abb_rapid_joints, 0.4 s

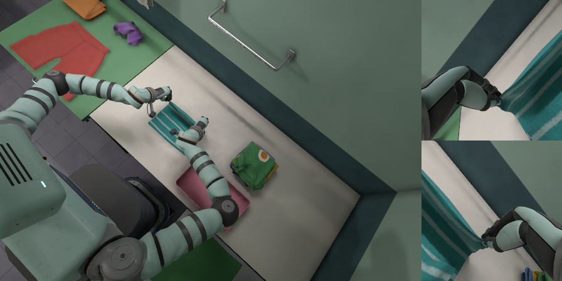R joints 74 42 -79 98 42 -74 105, 585 -68 84, 23 2 -97, 97 13 23, 0, tips 13 32 105, 18 39 104, 3 37 105. L joints 55 47 -57 103 39 -73 87, 582 138 83, 23 -3 -97, -97 12 -23, 0, tips 13 -34 105, 18 -42 105, 4 -36 104. Torso joints 226. Base. Camera 266 -272 1037, 29 13 -95, 65 -75 10
T_ROB_R: MoveAbsJ [74.0,41.7,-79.5,97.8,42.2,-74.0,105.1], vmax, fine, tool0;
T_ROB_R: g_MoveTo 0.0;
T_ROB_R: Set_thumb [12.8,32.3,104.7];
T_ROB_R: Set_index [18.1,38.9,104.4];
T_ROB_R: Set_middle [3.5,37.3,105.0];
T_ROB_L: MoveAbsJ [54.9,47.2,-57.1,102.9,39.4,-73.3,86.5], vmax, fine, tool0;
T_ROB_L: g_MoveTo 0.0;
T_ROB_L: Set_thumb [13.0,-33.5,104.5];
T_ROB_L: Set_index [18.4,-42.2,105.5];
T_ROB_L: Set_middle [3.6,-36.0,103.9];
Set_torso [226.1];
Set_base [0.0,0.0,0.0];

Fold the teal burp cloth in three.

T_ROB_R: MoveAbsJ [68.7,43.7,-79.1,107.4,33.1,-80.6,112.4], vmax, fine, tool0;
T_ROB_R: g_MoveTo 0.4;
T_ROB_R: Set_thumb [18.0,68.4,83.3];
T_ROB_R: Set_index [13.5,15.4,89.7];
T_ROB_R: Set_middle [5.0,25.9,97.3];
T_ROB_L: MoveAbsJ [49.0,49.8,-57.7,112.5,29.2,-74.6,92.4], vmax, fine, tool0;
T_ROB_L: Set_thumb [18.5,-69.4,82.5];
T_ROB_L: Set_index [14.4,-17.0,90.4];
T_ROB_L: Set_middle [5.2,-25.3,96.6];
Set_torso [224.7];
